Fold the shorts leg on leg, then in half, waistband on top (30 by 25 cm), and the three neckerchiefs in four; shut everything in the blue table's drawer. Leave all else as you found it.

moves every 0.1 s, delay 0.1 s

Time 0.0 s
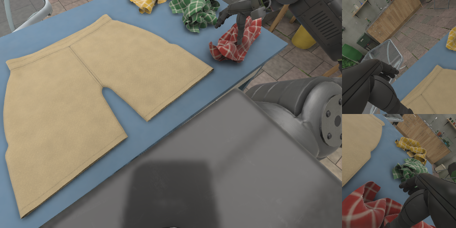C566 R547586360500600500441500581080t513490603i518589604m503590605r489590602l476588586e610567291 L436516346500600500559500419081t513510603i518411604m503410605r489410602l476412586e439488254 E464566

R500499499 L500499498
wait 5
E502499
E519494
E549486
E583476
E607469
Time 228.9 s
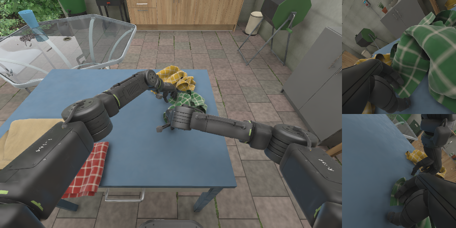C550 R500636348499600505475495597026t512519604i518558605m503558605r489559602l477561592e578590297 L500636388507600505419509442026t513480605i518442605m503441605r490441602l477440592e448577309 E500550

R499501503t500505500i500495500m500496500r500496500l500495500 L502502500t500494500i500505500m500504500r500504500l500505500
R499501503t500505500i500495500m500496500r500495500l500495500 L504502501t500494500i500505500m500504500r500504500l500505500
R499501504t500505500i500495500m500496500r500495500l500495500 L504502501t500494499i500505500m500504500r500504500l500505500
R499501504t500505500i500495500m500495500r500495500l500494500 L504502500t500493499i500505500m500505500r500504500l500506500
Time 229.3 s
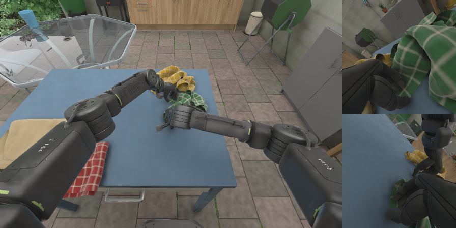C550 R500636349499600505475495597016t512523605i518552605m503553605r489552602l477554592e577590297 L501636389507600505419508442016t513477605i518449605m503447605r490447602l477447592e450577309 E500550

R499501504t500506500i500494500m500495500r500495500l500494500 L504502500t500493499i500505500m500505500r500504500l500506500
R499501504t500506500i500494500m500495500r500495500l500494500 L503502501t500495500i500505500m500505500r500504500l500506500
R499501503t500507500i500494500m500495500r500495500l500494500 L503502501t500496500i500506500m500505500r500504500l500506500
R499501504t500507499i500494499m500495500r500495500l500494500 L503501501t500495500i500506499m500505500r500504500l500506500
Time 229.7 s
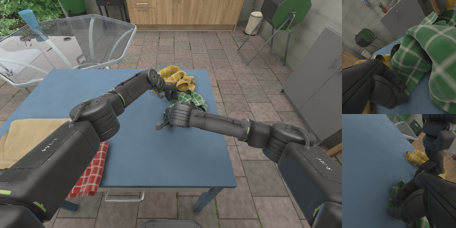C550 R499636351499600505475495597005t512528605i518545606m503547605r489546602l476547592e577590298 L502636390507600505419509442005t512472605i518455606m503453605r490452602l476454592e454576309 E500550

Rt500507499i500494498m500495500r500495500l500494500 L503502500t500494500i500506498m500505500r500504500l501506500
Rt500507499i500495498m500495500r500495500l501495499 Lt500494500i500505499m500505500r500505500
Ri500497499m500495500r500495500 Lt500493500m500505500r500505500
Rt501506500m500496500 Lt500492499m500505500r500505500
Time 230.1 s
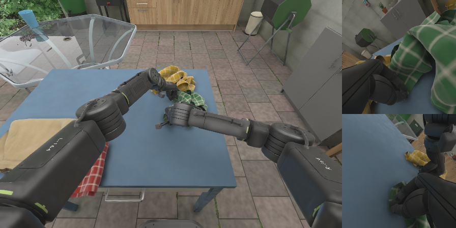C550 R499636351499600505475495597000t512533605i518541605m503541606r489540602l477541591e576590298 L502636390507600505419509442000t512468606i518459605m503459605r490457602l477460592e457576308 E500550

Rt501507499l500499500 Lt500491499m500503500r500505500
Rt501507499i499500500 Lt501491497i499502499m500502499
Rt501511496i499496499m501497498 Lt502485495i498507498m501504498
Rt502516494i499493498m501495498 Lt502479492i498510496m501506497
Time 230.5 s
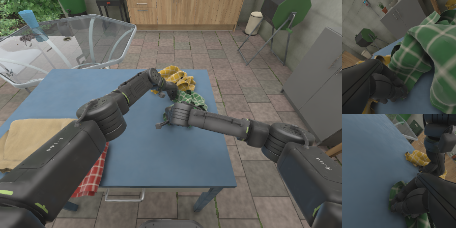C550 R499636351499600505475495597000t512536605i518543606m503539606r489538602l477540592e576590298 L502636390507600505419509442000t512464605i518458606m503461606r490462602l477460592e457576308 E500550

Rt502519493i499489496m501494497
L500501498
hold
hold
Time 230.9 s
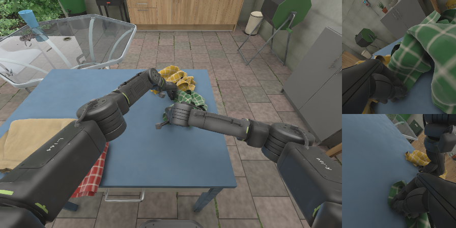C550 R499636351499600505475495597000t512539605i519542605m504538605r489538602l477540591e576590298 L503636390507600505419509442000t512462605i518458605m504463605r490462602l477460592e457576308 E500550

R501496499 L498496498501499499500
R501491498502500500500t502517494i498490496 L496492496502498499500
R502485497503500501500 L494485495502497497500
R502481495504500501500t502517493i497490496m500496498 L492481493503497497500e458495502
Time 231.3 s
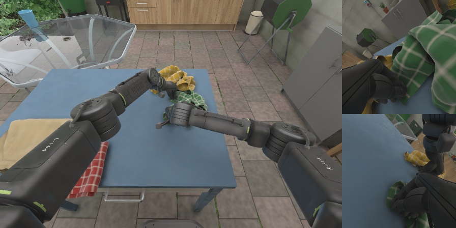C550 R499634350498600507475493597000t512539605i520541605m504538605r489538602l477540591e577589297 L502635389508599506420510441000t512462605i518458605m504463605r490462602l477460592e449576308 E500550

R503479494504500501500e509492501 L491478492503497496500
R503479494505500501500 L492479492503497496500
R503481495504500501500i498489495 L493482493502497496500t501501500i500501500m500496500r500496500l500496500
R502485496503500501500 L494484495502497497500
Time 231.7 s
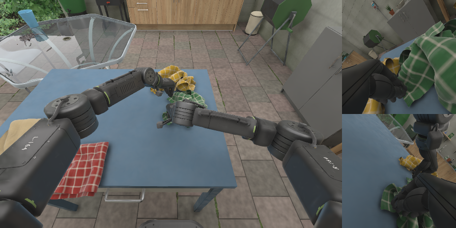C550 R500628349497599512475488596000t512539605i518543606m503538605r489538602l477540591e580587297 L499628388512599510423516438000t512463605i518458606m504462605r490461602l477460592e437573308 E500550

R502490497 L496489496i500501500
Rt501498500i500498500m500504500r500504500l500504500 L498494497
Rt501497500i501499500 Lt500498499
R500499499 Lt500497499
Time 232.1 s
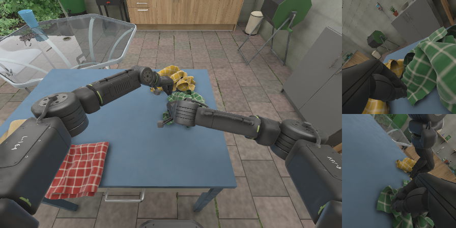C550 R501625349497599513475487596000t512538605i518545606m503540605r489541602l477542591e581586297 L498625387513598511424517437000t512464605i518457606m504459605r490458602l477456592e433572308 E500550

Rt500499499m499502501 Li499502499
Rt500500499
Rt500501499i500497499 Lt500497499i499503499
Rt500503499 Lt501496499i500503499
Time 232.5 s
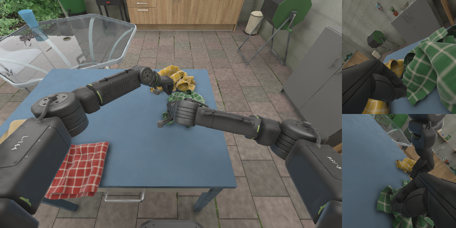C550 R501625349497599513475487596000t512536604i519543606m502541606r489542602l477544591e581586297 L498625387513598511424517437000t512464605i518456606m504459605r490458602l477456592e433572308 E500550

R499500499t500504499i499497499m500500499 L500499497
Ri499497499m501499499
hold
Ri500497499 Lt500497499
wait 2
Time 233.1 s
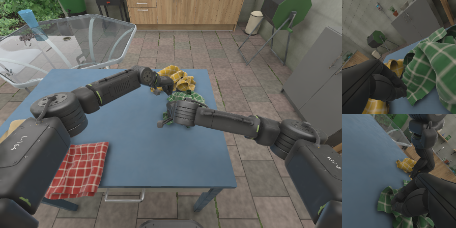C550 R501625349497599513475487596000t512537604i519543606m503541605r489542602l477544591e581586297 L498625387513598511424517437000t512464605i518457606m504459605r490458602l477456592e433572308 E500550

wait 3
Lt500498499i500502500
hold
hold
Lt500498499
hold
hold
Lt500497499
hold
hold
Rt500503499m500499500
Ri499498500
hold
Rt500502499
Rt500501499i500499500
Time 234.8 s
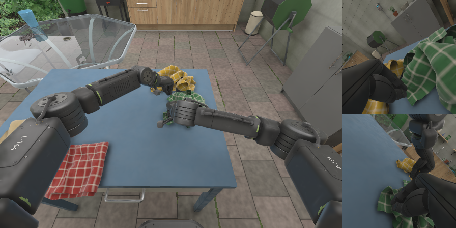C550 R501625349497599513475487596000t512536604i518543606m503541605r489542602l477544591e581586297 L498625387513598511424517437000t512465605i518458606m504459605r490458602l477456592e433572308 E500550

hold
Rt500503499
Rt500504498i500498499
hold
Rt500503499
hold
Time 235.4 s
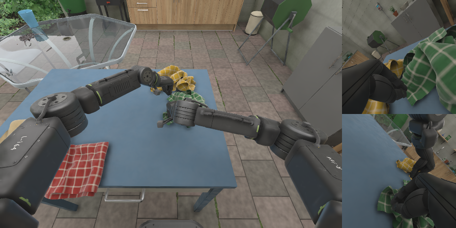C550 R501625349497599513475487596000t512537603i519543606m503541605r489542602l477544591e581586297 L498625387513598511424517437000t512465605i518458606m504459605r490458602l477456592e433572308 E500550

hold
hold
Rt500503499
Rm500499499
hold
hold
hold
hold
hold
Ri499497499
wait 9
R499499499e496515493 Lt500498499
Re492528486
R500499499501500500500e488538480
R501500499501500500500e485540477 Lt500496499
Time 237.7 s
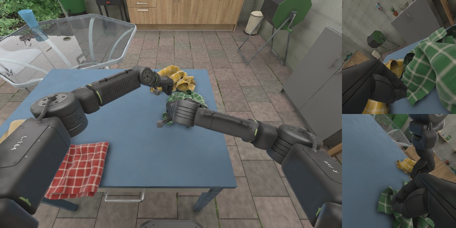C550 R500625349496599513475487596000t512537603i519543606m503541605r489542602l477544591e579593294 L498625387513598511424517437000t512465604i518458606m504459605r490458602l477456592e433572308 E500550

R502499499502501500500t500501499i500499500m500501500r500502500l499502500e486534479 L497497498t500498499i500499500m500498500r500498500l499498500
R505496499505503500500t500493500i501507501m500508500r500509501l499507501e493523484 L492493496501499499500t500507500i501491502m500491501r500491501l498492501
R508492499508506501500t500484501i500514501m500517502r500515501l499513501 L486489494502498498500t500517500i501483501m500486501r500485501l499484500
R511489500511508501500t500482501i500512499m500516500r500515500l500515500 L481485491502497497500t500519500i501483500m500486500r500483500l500484500
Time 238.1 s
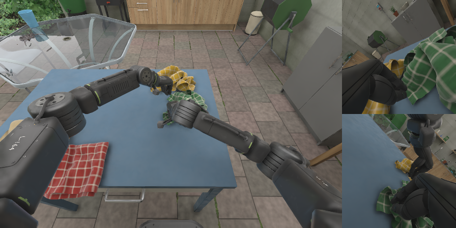C550 R502624349496598517477482596006t512530604i519549607m503549606r489550603l476551592e576602288 L496624387514598512425518436008t512471604i519451607m504451606r489450603l476448593e430571308 E500550

R513488500513510502500i499512499 L478482489503496496500t500513500i499487499m500488500r500489499l501491499
R514488500514510502500i499507499l501506499e500517483 L474480487503496496500i499492499r500494499l501494499
R516490501515511502500t500498500e493528472 L472480485504496496500m500496500
R518491502517512502500e489532467 L470480483504496496500
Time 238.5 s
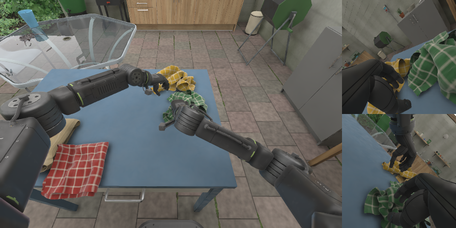C550 R506620350497595532488468594029t512518604i518560606m503559605r489560602l477562592e577607283 L488618383517597517429524434033t512484604i518438606m504439606r489438602l477437592e417569304 E500550

R519494502517514501500t501501500i500500499e489529467 L469479481504496496500t500499500i500500499e461488482
R520497503518515500500e488525470 L468479480504496496500t501499500i499501500
R520499504517515499500e486523472 L469480479504496495500
R520501505517516498500e484521473 L469481478504496495500i500501500
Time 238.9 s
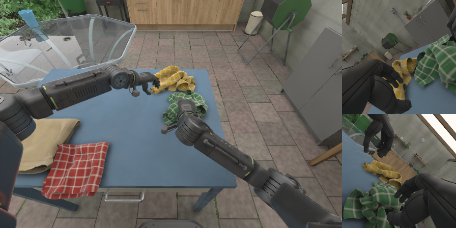C550 R513619352503587550503450587028t513519604i518560605m503559605r489560602l477562591e573616272 L478611378521595523434531432033t513484604i517438606m503439606r489438602l477436592e404565298 E500550

R519501505516515497500e482519475 L470482477504497496500
R519502506515515497500e481516476 L470483477504497496500
R518502506514514497500e480514478 L473485477504497496500
R517503506513513497500e482511483 L475486478504497496500
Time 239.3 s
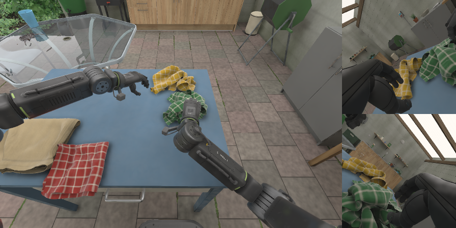C550 R520619355515577563516436575028t513519604i518560605m503559605r489560602l477562591e567622264 L468605371525593528438538431032t513483604i518439605m503439606r489438602l477436592e393564288 E500550

R515503506512512498500 L478488479503498497500
R514503505510510498500 L481490482502498498500
R510502504508507499500 L487493486502499498500
R506501502 L493496492
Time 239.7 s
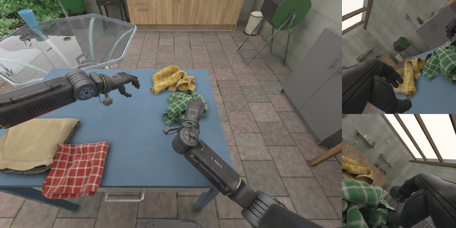C550 R525619357524568569522427565028t513519604i518560605m503559605r489560602l477562591e564624262 L461602365527591532441542431032t513483604i518439605m503439606r489438602l477436592e386563280 E500550

R503500501502502500500
hold
R501500499
hold
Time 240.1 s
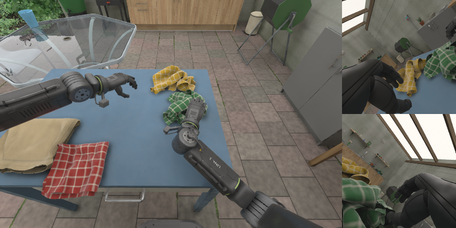C550 R525620357526567570523426563028t513519604i518560605m503559605r489560602l477562591e564624262 L460602365528590533442543431032t513483604i518439605m503439606r489438602l477436592e385563279 E500550

hold
hold
L502499499
R502499499
L502499499
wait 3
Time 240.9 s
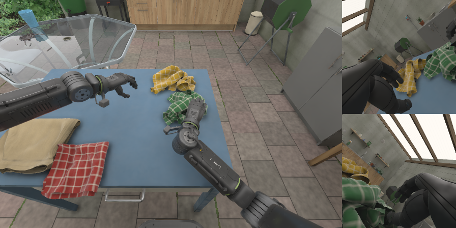C550 R525620357526567570523426563028t513519604i518560605m503559605r489560602l477562591e564624261 L460601365528590532442543431032t513483604i518439605m503439606r489438602l477436592e385563279 E500550

R504501499501498500500
R508502500502496499500e507501493
R513503502503494499500e512501489
R515505503504493499500e514501488
R515506505505492499500
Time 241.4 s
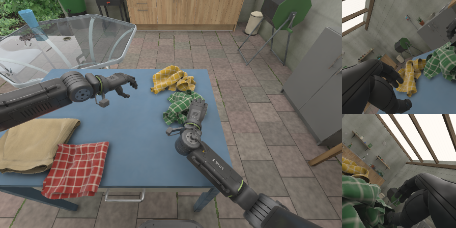C550 R528620358523565572520424562028t513519604i518560605m503559605r489560602l477562591e568624259 L460602365528590532442543431032t513483604i518439605m503439606r489438602l477436592e385563279 E500550

R513508507505491499500
R511509509504491499500
R508510511504491499500
R506510514503493499500
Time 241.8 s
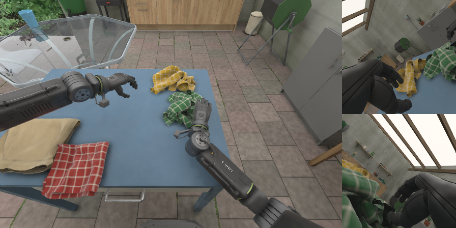C550 R531623361517561577513421560028t513519604i518560605m503559605r489560602l477562591e574623257 L460602365528590532441543431032t513483604i518439605m503439606r489438602l477436592e385563280 E500550

R504509516503494500500
R503506518
R502505517501498500500
R502502512
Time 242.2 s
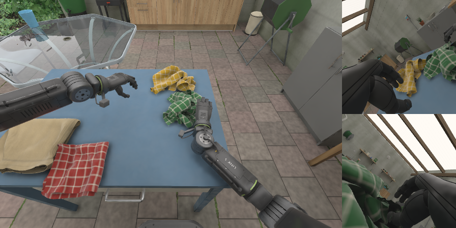C550 R532626366512559580509419558028t513519604i518560605m503559605r489560602l477562591e575622260 L460602365528590532441543431032t513483604i518439605m503439606r489438602l477436592e385563279 E500550

hold
R501499501
hold
hold
R500499500t500504500i500497500m500495500r500494500l500495500
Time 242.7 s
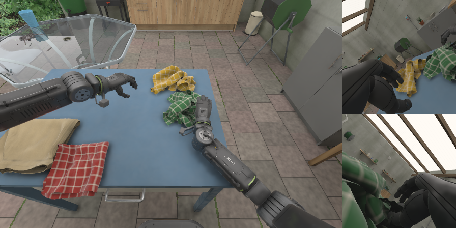C550 R533627369512559580508419558028t513519604i518560605m503559605r489560602l477562591e574622261 L460602365528590532441543431032t513483604i518439605m503439606r489438602l477436592e385563279 E500550

hold
R501499501t500504500i500497500m500495500r500494500l500495500
R501499501t500503500i500497500m500495500r500494500l500495500
R501499501t500503500i500497500m500495500r500494500l500496500
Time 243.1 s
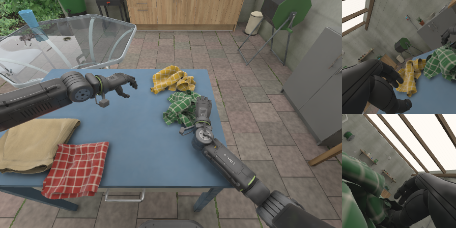C550 R533626369512559580508419558018t513524604i518556605m503553605r489552603l477556591e574621262 L460602365528590532441543431032t513483604i518439605m503439606r489438602l477436592e385563279 E500550

R501499501t500503500i500497500m500495500r500494500l500495500
R501499501t500503500i500497500m500495500r500494500l500496500
R501499501t500503500i500497500m500495500r500494500l500496500
R501499501t500504500i500497500m500495500r500494499l500496500
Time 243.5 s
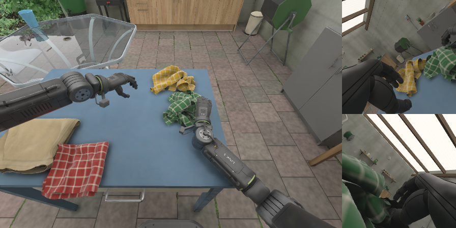C550 R533626370512559580508419558010t513527604i518552605m503547605r489545603l477550591e574621262 L460602365528590532441543431032t513483604i518439605m503439606r489438602l477436592e385563279 E500550

Ri500496500m500495500r500494499l500496500
R501499501t499504500m500495500l500496500
Rt499504500i500496500m500495500l500495500
Rt500504500i500496500m500496500l500495500
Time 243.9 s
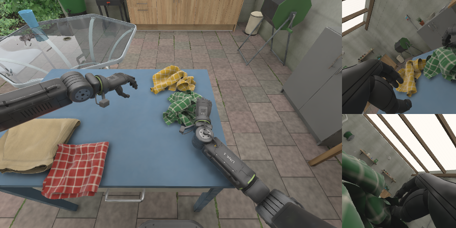C550 R533626370512559580508419558001t512531604i518548605m503541606r489539602l477545592e574621262 L460602365528590532441543431032t513483604i518439605m503439606r489438602l477436592e385563279 E500550

Rt500504500i500496500l500495500
Rt500505500i500495500
Rt500506500i500495500
Rt500508499i500494499
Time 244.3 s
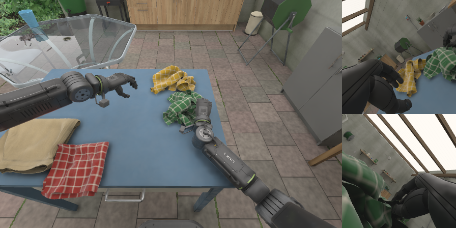C550 R533626371512559580508419558000t512533606i518544606m502540607r489539602l477540592e574621262 L460602365528590532441543431032t513483604i518439605m503439606r489438602l477436592e385563279 E500550

Rt500508499i500494498
Rt501509497i499496498m501496498
Rt501515495i498492497m501494497
R500493499499500500500t502521492i498489496m502492496
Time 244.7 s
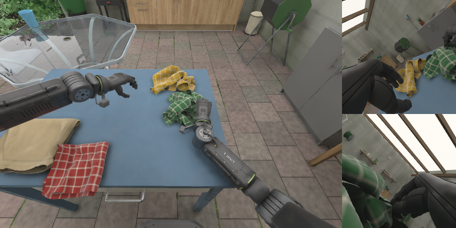C550 R533626371512559580508419558000t512535606i518543606m502541607r489539602l477540592e574621262 L460602365528590532441543431032t513483604i518439605m503439606r489438602l477436592e385563279 E500550

R499485498498499500500
R499475497497498501500
R499469496496498501500
R499467496496498501500e510492511
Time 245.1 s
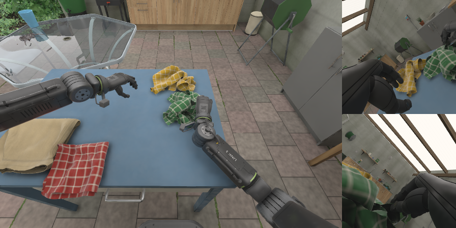C550 R532620370510561578508421561000t513535606i519542606m505541607r489539602l477540592e575620263 L460602365528590532441543431032t513483604i518439605m503439606r489438602l477436592e385563279 E500550

R499469496496498500500
R499477497497498500500
hold
hold
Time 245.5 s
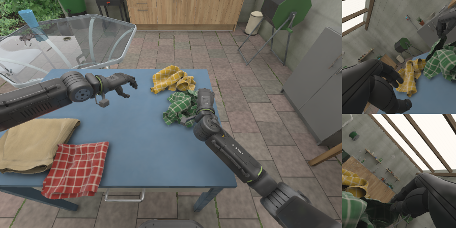C550 R532612369508564576507423564000t513535606i519542606m505541607r489539602l477540592e578618267 L460602365528590532441543431032t513483604i518439605m503439606r489438602l477436592e385563279 E500550

hold
hold
R501494499499499500500
R501489500498497500500
R501483500497495500500
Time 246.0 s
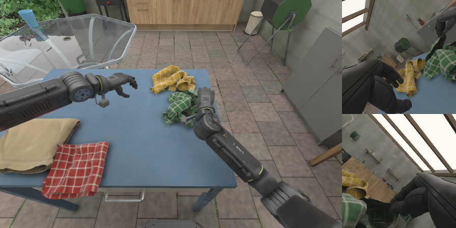C550 R532611369508565576506424565000t513535606i519542606m505541607r489539602l477540592e579617267 L460602365528590532441543431032t513483604i518439605m503439606r489438602l477436592e385563279 E500550

R500480499496494500500
R500476499496493500500
R500473498495493500500
R500470499495492500500
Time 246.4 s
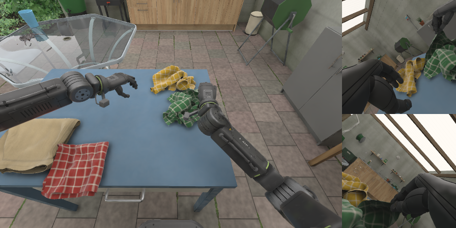C550 R532604369503568573502427568000t513535606i519542606m505542607r489539602l477540592e583614271 L460602365528590532441543431032t513483604i518439605m503439606r489438602l477436592e385563279 E500550

R500468499494491500500
R499465498494490500500
R499463498493490499500e516472522
R498460498493490499500e515470524
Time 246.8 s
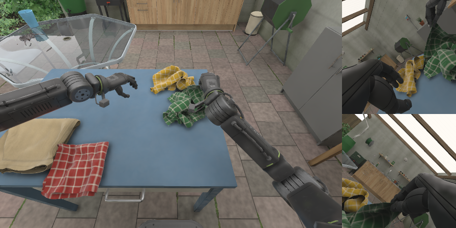C550 R531594369496573568495432573000t513535606i519542606m505542608r489539602l477540592e588607277 L460602365528590532441543431032t513483604i518439605m503439606r489438602l477436592e385563279 E500550

R498458498493490499500e513468525
R497456498493489500500
R497454497493490500500
R497453497494492500500
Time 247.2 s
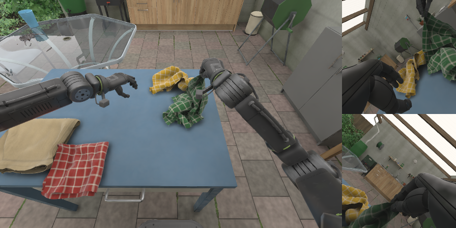C550 R530581368489578561485438577000t513535606i519542606m505542608r489539602l477540592e591596285 L460601364528590532441543431032t513483604i518439605m503439606r489438602l477436592e385563279 E500550

R496453496495494499500
R495452496496496499500e497466524
R494451495496497499500e502458523
R493451495497497499500e506450521
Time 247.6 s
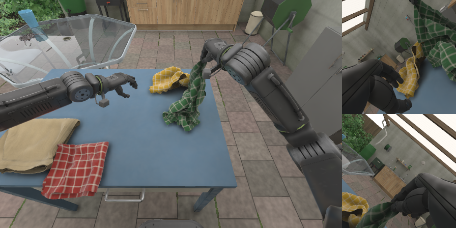C550 R528565367486582555479443579000t513535606i519542606m505542608r489539602l477540592e591585292 L460602364528590532441543431032t513483604i518439605m503439606r489438602l477436592e385562279 E500550

R494451494497497499500e508445518
R494452494497498499500e507444515
R493452493497498500500e504444512
R493454494497498500500e504445508
